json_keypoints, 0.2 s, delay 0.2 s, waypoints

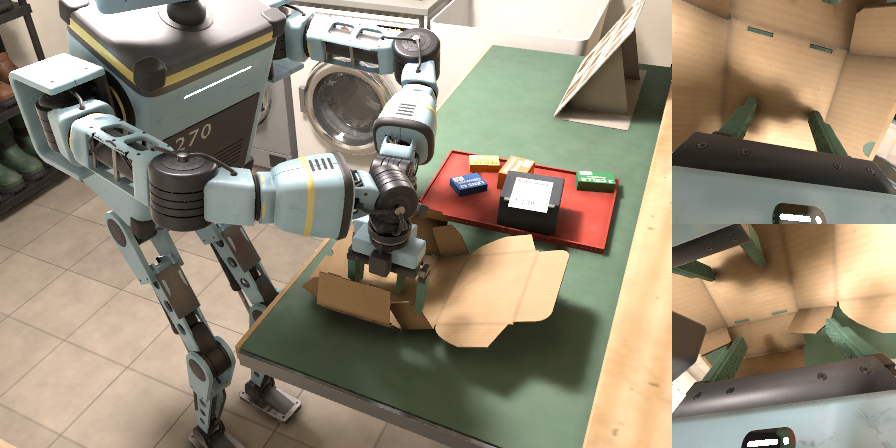R 586 -59 910, -3 -1 -100, 98 22 -4, 110. L 508 25 843, 6 -27 -96, -97 -23 0, 73. Base. Camera 1068 -723 1662, -54 60 -59, 77 63 -5
{"right": {"points": [589.8, -57.1, 1029.6, 522.2, -72.6, 912.0, 649.1, -44.5, 907.3]}, "left": {"points": [500.3, 57.6, 958.0, 462.4, 13.9, 843.0, 553.3, 35.4, 842.8]}, "base": [0.0, 0.0, 0.000]}

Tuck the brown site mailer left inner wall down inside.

{"right": {"points": [577.3, -57.5, 1028.5, 494.1, -77.5, 922.2, 618.5, -48.9, 898.7]}, "left": {"points": [501.4, 57.1, 945.6, 461.5, 14.6, 830.9, 552.3, 35.4, 829.4]}, "base": [-0.4, 0.3, 0.000]}
